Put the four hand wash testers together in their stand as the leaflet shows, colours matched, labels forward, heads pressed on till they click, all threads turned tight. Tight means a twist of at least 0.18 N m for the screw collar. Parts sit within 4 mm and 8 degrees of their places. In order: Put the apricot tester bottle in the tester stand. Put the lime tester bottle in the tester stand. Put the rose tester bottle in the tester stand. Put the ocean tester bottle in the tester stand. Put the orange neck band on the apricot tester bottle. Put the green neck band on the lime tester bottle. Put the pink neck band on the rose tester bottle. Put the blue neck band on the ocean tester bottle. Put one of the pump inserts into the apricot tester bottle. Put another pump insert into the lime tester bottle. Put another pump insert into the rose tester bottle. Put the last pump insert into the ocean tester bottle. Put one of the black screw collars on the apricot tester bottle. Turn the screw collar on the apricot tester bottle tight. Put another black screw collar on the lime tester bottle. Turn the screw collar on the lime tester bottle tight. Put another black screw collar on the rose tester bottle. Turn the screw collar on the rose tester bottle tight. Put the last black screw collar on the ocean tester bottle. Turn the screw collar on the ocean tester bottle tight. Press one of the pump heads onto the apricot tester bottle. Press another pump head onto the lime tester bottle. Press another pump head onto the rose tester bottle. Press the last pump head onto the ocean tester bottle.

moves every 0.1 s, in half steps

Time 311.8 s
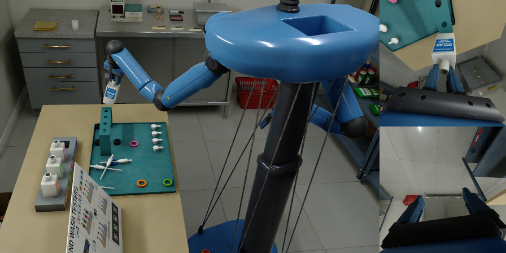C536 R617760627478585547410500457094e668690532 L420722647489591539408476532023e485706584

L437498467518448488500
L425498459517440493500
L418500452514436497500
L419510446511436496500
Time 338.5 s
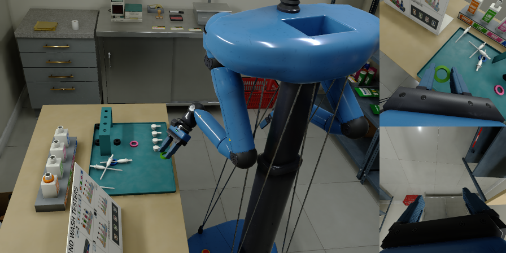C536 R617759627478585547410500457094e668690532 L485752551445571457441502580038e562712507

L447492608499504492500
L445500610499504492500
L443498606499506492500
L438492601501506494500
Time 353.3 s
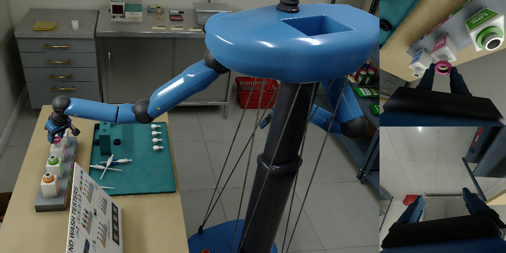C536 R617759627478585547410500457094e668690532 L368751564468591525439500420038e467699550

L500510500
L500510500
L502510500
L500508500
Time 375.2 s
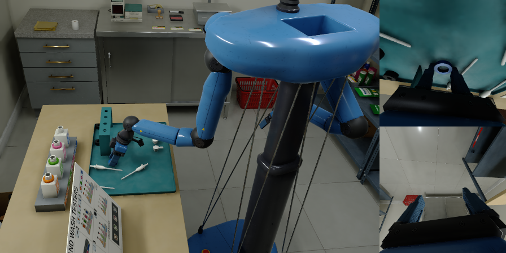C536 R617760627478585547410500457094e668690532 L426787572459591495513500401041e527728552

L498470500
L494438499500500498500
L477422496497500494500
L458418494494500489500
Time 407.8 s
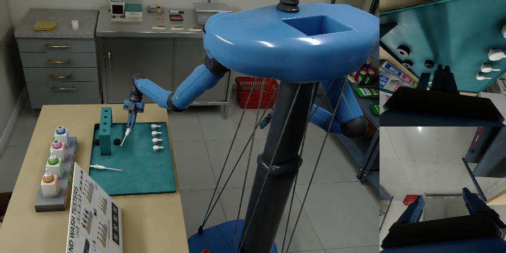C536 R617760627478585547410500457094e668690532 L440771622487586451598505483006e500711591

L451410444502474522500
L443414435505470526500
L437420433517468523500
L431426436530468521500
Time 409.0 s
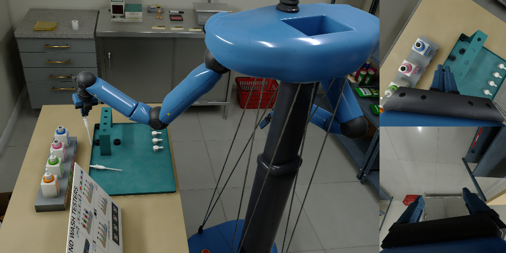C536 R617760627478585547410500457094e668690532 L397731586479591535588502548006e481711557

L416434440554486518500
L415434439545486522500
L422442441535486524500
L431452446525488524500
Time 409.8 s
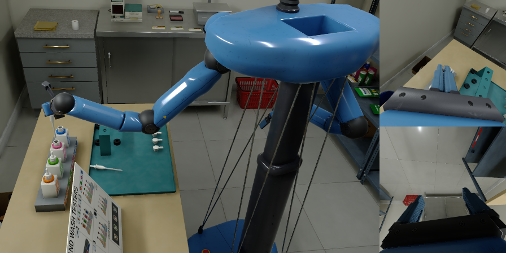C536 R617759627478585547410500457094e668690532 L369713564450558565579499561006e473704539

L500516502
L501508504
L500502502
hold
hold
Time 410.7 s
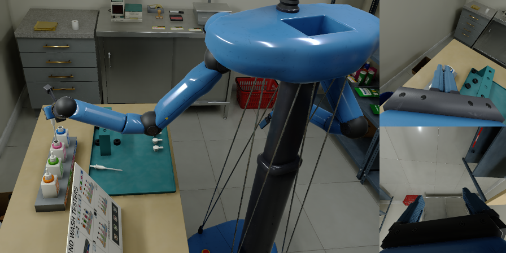C536 R617760627478585547410500457094e668690532 L369716564449556565579500561006e475705539

L500526500
L500548500
L500560500
L500562500
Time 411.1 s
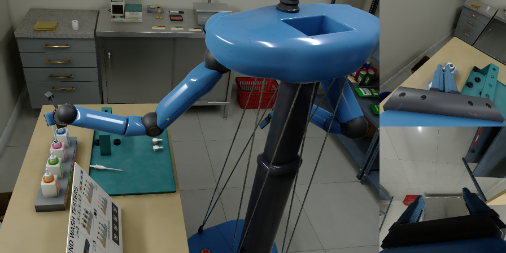C536 R617760627478585547410500457094e668690532 L369725564449556565579500561006e476707539

L500560500
L502554500
L502544500
L500534500
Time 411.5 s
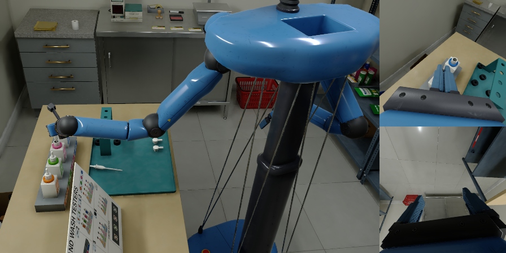C536 R617759627478585547410500457094e668690532 L370737564449556565579500561006e478708540

L500528500
L500526500
L500524500
L500522500
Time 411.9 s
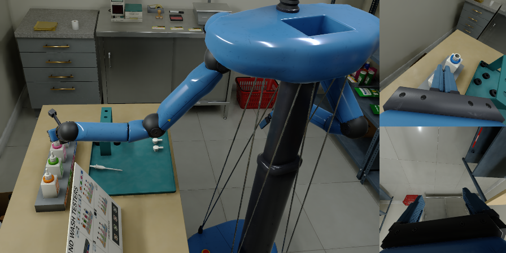C536 R617760627478585547410500457094e668690532 L369743564449556565579500561006e478708540

L500520500
L500516500
L500510500
hold
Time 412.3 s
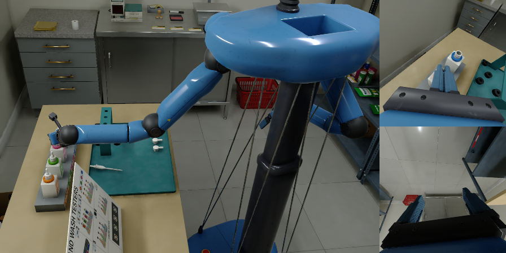C536 R617760627478585547410500457094e668690532 L369747564449556565579500561006e478708540

hold
L500500500
hold
hold
L500500500500500500514
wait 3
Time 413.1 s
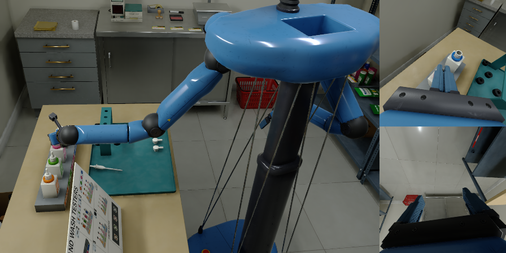C536 R617760627478585547410500457094e668690532 L369747564449556565579500561006e478708540

hold
hold
hold
hold
L504470497494502503517
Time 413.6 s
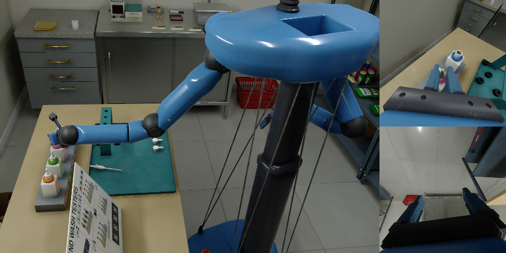C536 R617760627478585547410500457094e668690532 L369747564449557565579501561020e478708540

L509446496489508504500
L525472491473518509500
L536512485456530516500
L541532482451538519500
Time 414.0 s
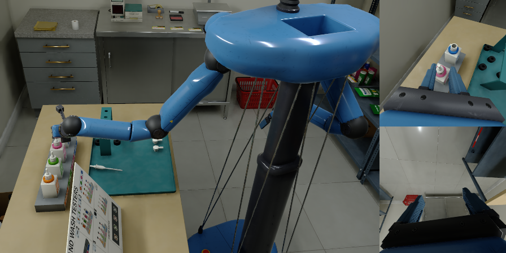C536 R617760627478585547410500457094e668690532 L374743562453565559586518548032e480710541

L539532480451542519500
L538530485452546517500
L537526489454548517500
L537526493456550516500
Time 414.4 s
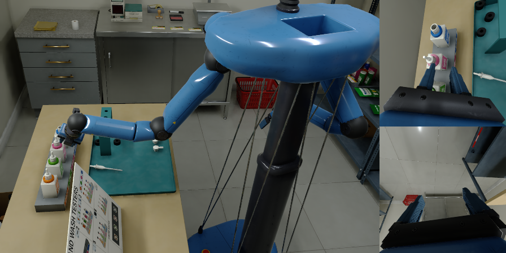C536 R617759627478585547410500457094e668690532 L383749558461579547591542505037e484713542

L538524495458552514500
L540524497459554512500
L540524499461556509500
L541524501461556507500
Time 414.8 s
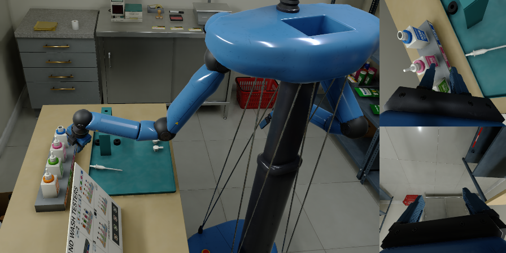C536 R617760627478585547410500457094e668690532 L393755557471590533575543449037e488716545

L543526504462558505500
L544526508466560502500
L544526508467560500500
L547528510467560498500
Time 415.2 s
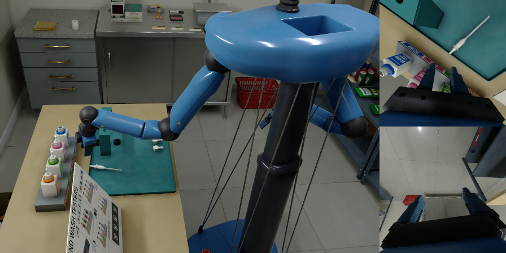C536 R617760627478585547410500457094e668690532 L403761558481596519541525412037e492718549

L551530511469560496500
L550528509471556495500
L546528508475548495500
L536536506480538493500
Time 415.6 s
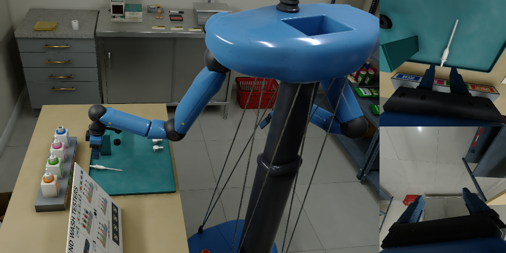C536 R617760627478585547410500457094e668690532 L412767560489599506506506400037e498721552

L523542502487526494500
L510536500493512497500
L502526502
L500514500
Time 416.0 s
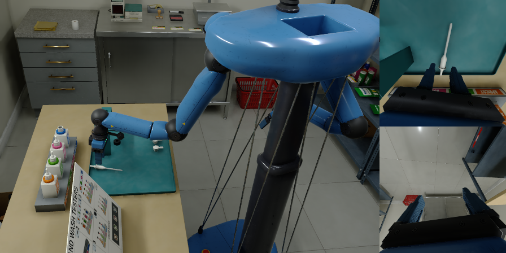C536 R617759627478585547410500457094e668690532 L415776561492600500494500400037e500722553

L500506500
hold
hold
L500514500
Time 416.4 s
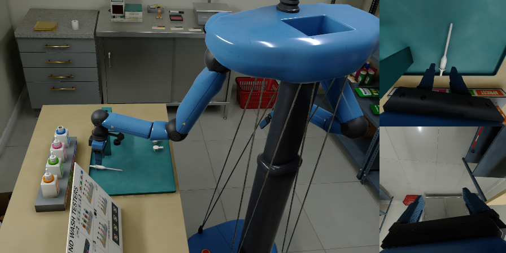C536 R617760627478585547410500457094e668690532 L415776561492600500494500400037e500722553

L498528498
L498534498
L498534498
L498530500
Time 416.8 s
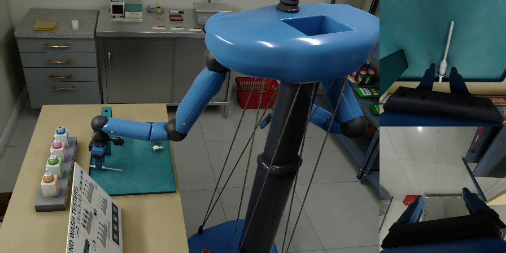C536 R617759627478585547410500457094e668690532 L415784560492600500494500400037e499721553

L498524500
L500516500
L500510500
hold
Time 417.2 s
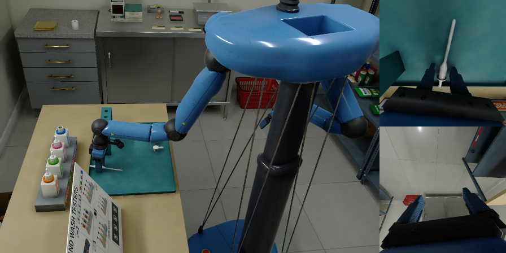C536 R617760627478585547410500457094e668690532 L415787560492600500494500400037e499721553

hold
hold
L500500500502500500463
hold
hold
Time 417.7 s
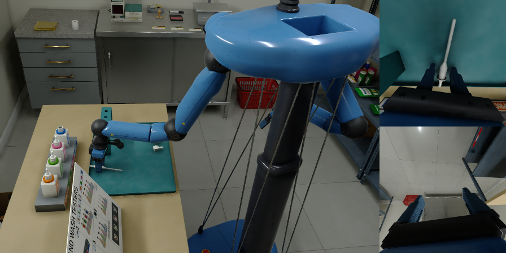C536 R617760627478585547410500457094e668690532 L415787560492600501494501400037e499721553

hold
L500498500
hold
hold
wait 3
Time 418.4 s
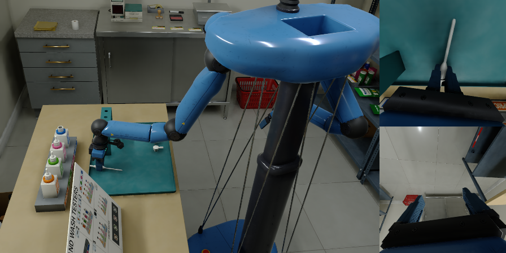C536 R617760627478585547410500457094e668690532 L415787560492600501494501400015e499721553

L500468500
L500438502500506500500
L510446512498528500500
L521468525496550501500
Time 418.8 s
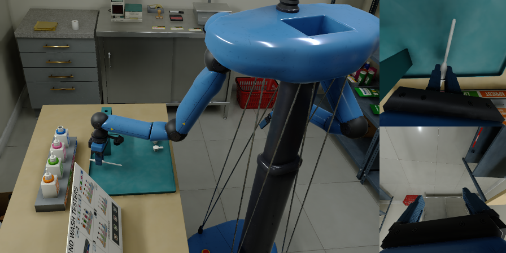C536 R617759627478585547410500457094e668690532 L415778561491600502485500401015e500722553

L528488529498562500500
L530500529500566498500
L534504528497566494500
L539504525497566493500
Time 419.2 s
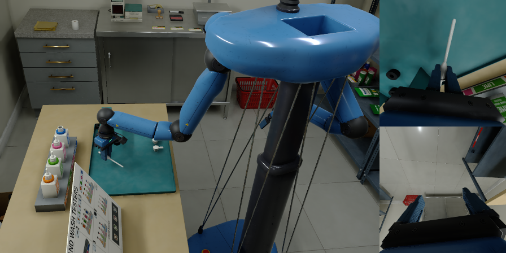C536 R617760627478585547410500457094e668690532 L422777568494600503440499420015e505723554

L541502525499566492500
L541502525501566494500
L536500530504566497500
L533498533506562501500
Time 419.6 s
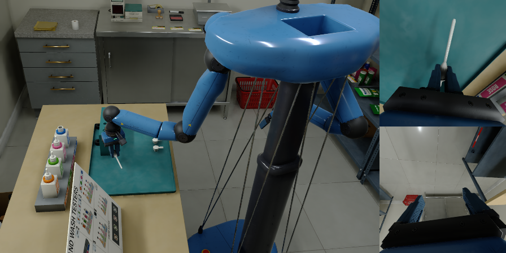C536 R617760627478585547410500457094e668690532 L431777574500600505408502460015e509725555

L524498530505552503500
L517498527505542505500
L512498520505530503500
L509500515502522502500
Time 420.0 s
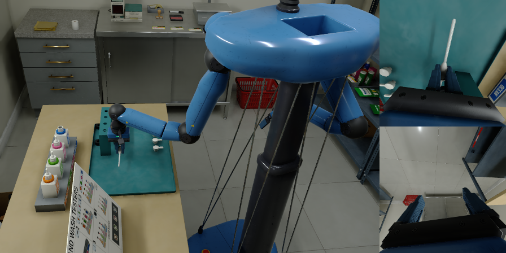C536 R617760627478585547410500457094e668690532 L435777579500600508400500491015e513726555

L506500511502518502500
L506502509500516502500
L506502509500516500500
L506502509500516500500
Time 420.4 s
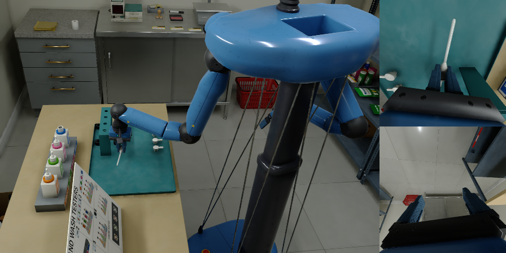C536 R617760627478585547410500457094e668690532 L437777582500600509400499507015e514726556

L506504509498516500500
L508508509498516500500
L505516507500514500500
L505522505500510500500
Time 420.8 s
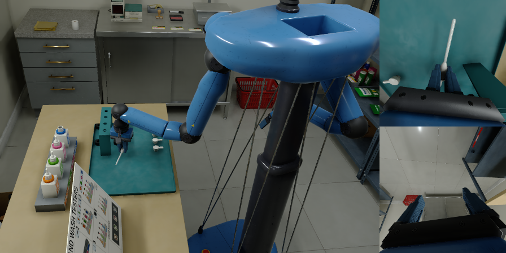C536 R617760627478585547410500457094e668690532 L438779584501600508402499519015e514726556

L502522502500506500500
L500520500
L500514500
hold
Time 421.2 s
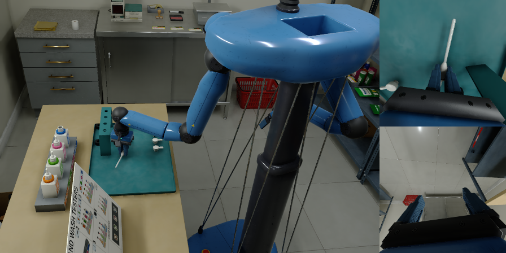C536 R617760627478585547410500457094e668690532 L438784584501600508402499521015e514726556

hold
hold
L500508500
L500516500
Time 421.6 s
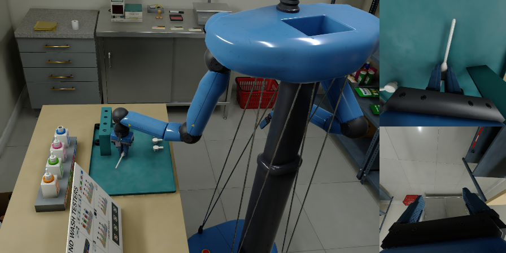C536 R617760627478585547410500457094e668690532 L439785584501600508402500521015e514726556

L500514500
L500510500
L500508500
L500504500
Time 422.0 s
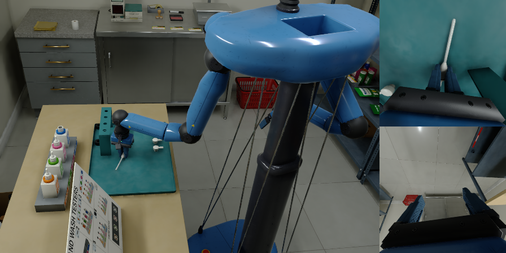C536 R617760627478585547410500457094e668690532 L438787584501600508402500521015e514726556

hold
L500500500500500500500
hold
hold
L500500500500500500513
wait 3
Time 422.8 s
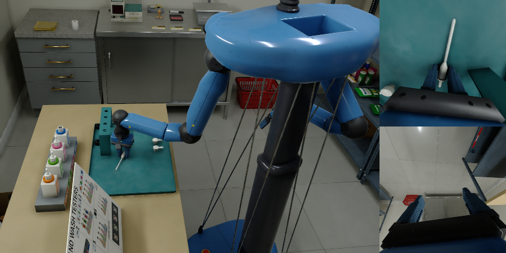C536 R617760627478585547410500457094e668690532 L438788584501600508402500521028e514726556

hold
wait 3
L500486498
L499470496
L500466498
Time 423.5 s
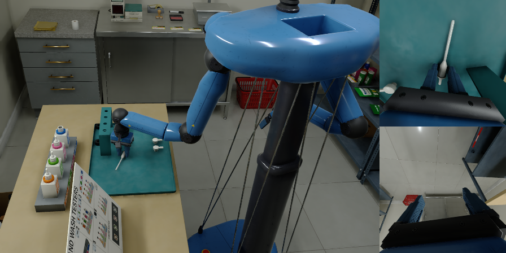C536 R617760627478585547410500457094e668690532 L438784584501600508402499521028e514726556

L500470500
L500472502496500499500
L503476506492500500500
L502484510488498502500
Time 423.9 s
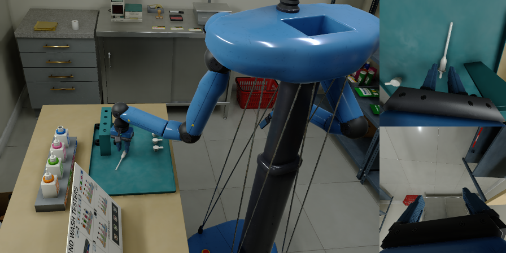C536 R617759627478585547410500457094e668690532 L439778584501600505402500521028e514726557

L502494512484498503500
L503496514484500501500
L503494516484500501500
L503492516482500503500
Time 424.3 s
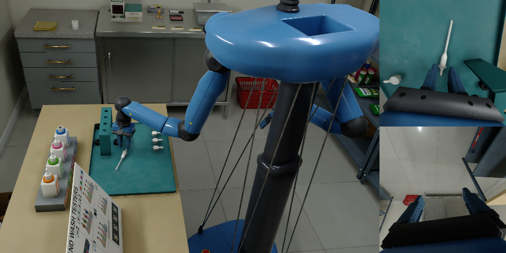C536 R617760627478585547410500457094e668690532 L439777587500600494402501520028e512725560

L503488518480500504500
L504484524476500504500
L506480529469502508500
L508472533463502509500
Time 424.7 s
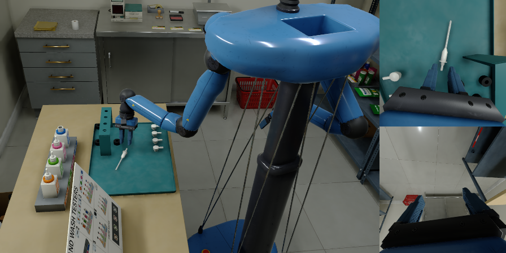C536 R617759627478585547410500457094e668690532 L440774592496597477402501520028e510724565

L507468535461500509500
L504488524467500506500
L502512510478500504500
L500520498490500502500
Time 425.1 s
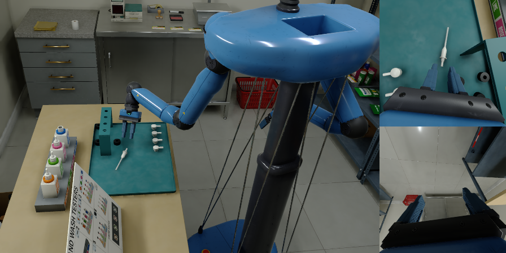C536 R617760627478585547410500457094e668690532 L441771598490587451402500521028e507721574

L501518494
L501514496
L500508498
hold
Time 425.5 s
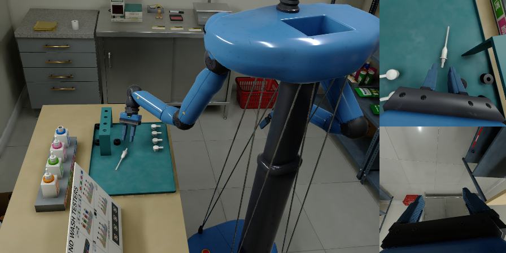C536 R617759627478585547410500457094e668690532 L441774597490586450402500521028e507721574

hold
L499514496
L499528492
L499534492
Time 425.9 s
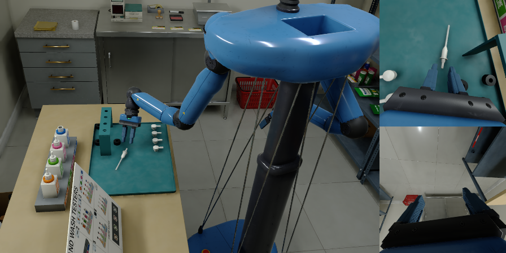C536 R617760627478585547410500457094e668690532 L441776596490586450402500521028e507721573

L499534492
L499530492
L499524494
L499516496
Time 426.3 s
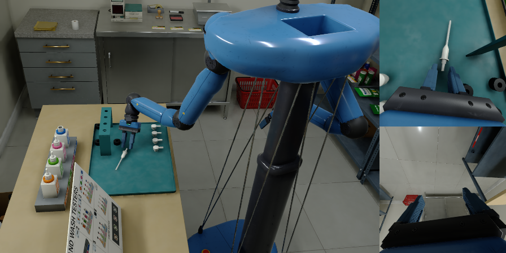C536 R617760627478585547410500457094e668690532 L441784595490586450402500521028e507721573

L500510498
hold
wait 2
L500500500500500500472
hold
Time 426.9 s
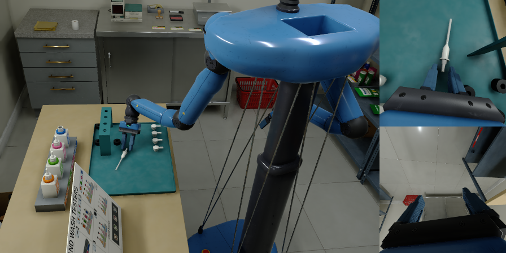C536 R617760627478585547410500457094e668690532 L441786594490586450402500521028e507721573

hold
hold
hold
hold
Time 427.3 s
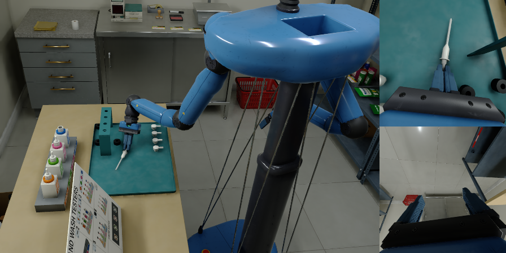C536 R617760627478585547410500457094e668690532 L441786594490586450402500521006e507721573

hold
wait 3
L498466500
L496432499500498502500
L485408497503496506500
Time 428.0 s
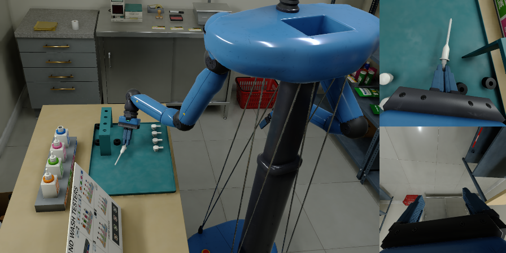C536 R617760627478585547410500457094e668690532 L440776594489587451402499520006e508722572

L474396493508492511500
L460392493519484517500
L446394496530478521500
L433400502543474523500
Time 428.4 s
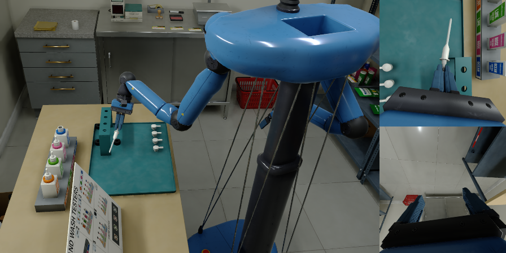C536 R617760627478585547410500457094e668690532 L431755593483591463401485508006e505721571

L424404508551470523500
L418408509555468520500
L414410508556468518500
L412410506556468514500
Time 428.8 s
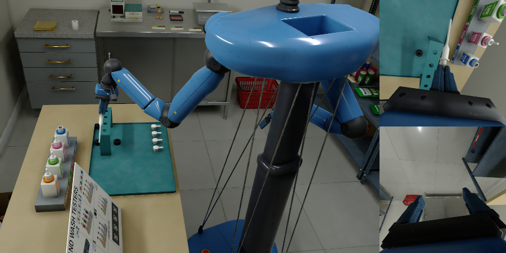C536 R617760627478585547410500457094e668690532 L413734595473596497407473476006e493716569

L413410502553468510500
L412412496551468511500
L409412493551468511500
L407412491550468515500
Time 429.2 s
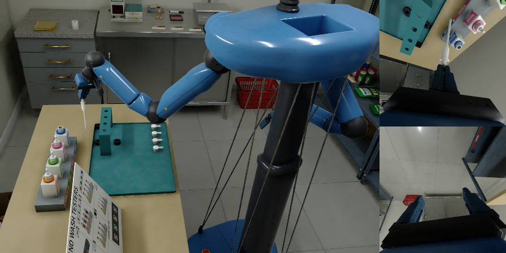C536 R617760627478585547410500457094e668690532 L391711595461587530421485441006e479708564

L404412487548468519500
L410414486545472522500
L416420485541476523500
L428432487534482520500
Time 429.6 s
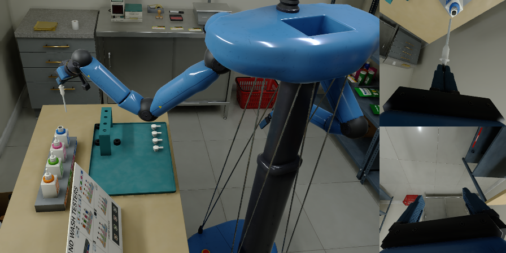C536 R617760627478585547410500457094e668690532 L371693592441567546436497423006e470702558

L445444488528488517500
L470468493516494511500
L491490498
hold
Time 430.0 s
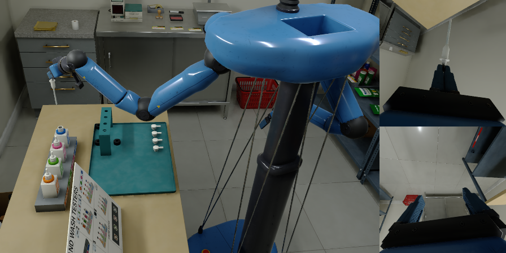C536 R617759627478585547410500457094e668690532 L365687590435558550439501421006e468700556

L500502502
hold
R500508500e500508500 L500508500e500508502
R500522500e500522500 L500522500e500522500
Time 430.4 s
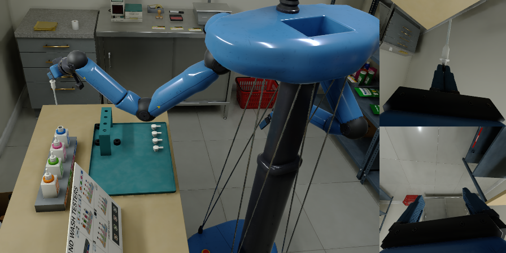C536 R617761627478585547410500457094e668691532 L365689590435558550439501421006e468700556

R500534500e500536500 L500536500e500536500
R500546500e500542500 L500546500e502544502
R500552500e498544502 L500552500e504546501
R500544500e500542500 L500546500e502542502
